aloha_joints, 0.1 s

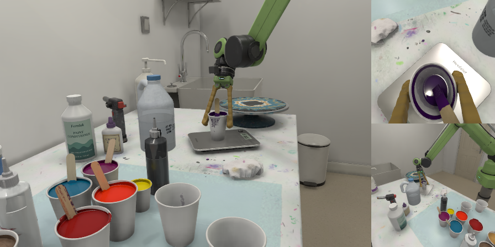R joints -13 55 140 21 106 52, 742 249 78, -37 27 -89, 60 80 0, 69. Torso joints 354. Camera -90 527 340, 94 -19 -29, -21 -98 -3
[-0.224, 0.961, 2.435, 0.366, 1.858, 0.914, 0.72, 0.354]

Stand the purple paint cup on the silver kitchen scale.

[-0.225, 0.961, 2.436, 0.365, 1.858, 0.915, 0.65, 0.354]
